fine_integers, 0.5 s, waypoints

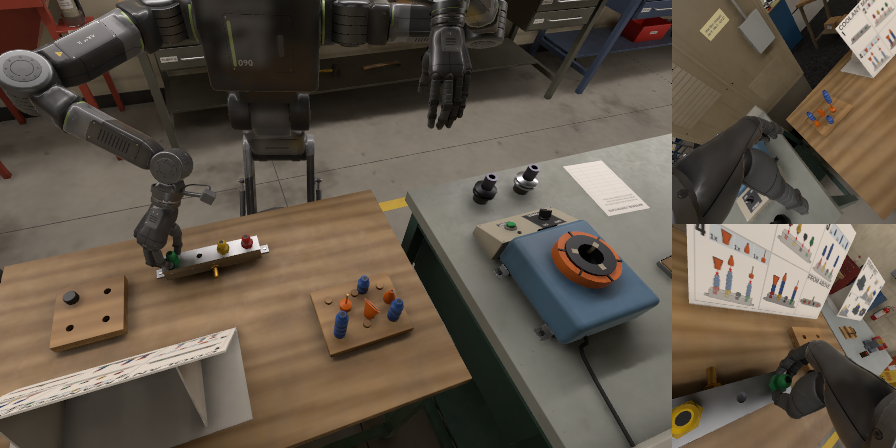R 468 -214 898, 0 1 -100, 87 -49 0, 19, tips 15 30 124, 24 64 125, 6 63 125, -10 40 61, -21 40 55. L 334 350 1223, 0 0 -100, -100 0 0, 96, tips 15 12 123, 21 -106 124, 4 -106 125, -13 -107 122, -28 -104 102. Base. Camera 967 97 1640, -62 9 -78, 7 100 6
46836,-21367,89817,-27080,-15774,-102,1880,1472,2984,12379,2369,6440,12494,585,6287,12459,-975,3990,6100,-2068,4003,5476,33437,35047,122335,22198,-22210,-28,9600,1505,1200,12308,2108,-10565,12424,399,-10619,12530,-1253,-10690,12154,-2813,-10437,10222,0,0,0

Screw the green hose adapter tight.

46982,-21071,89772,-31340,1379,2,436,1654,4630,11841,2240,5433,12193,551,5443,12148,-974,4037,5746,-2119,4108,5116,33484,35126,122295,22190,-22204,-24,9600,1505,1200,12308,2108,-10564,12424,399,-10619,12530,-1253,-10690,12154,-2813,-10437,10222,4,4,2
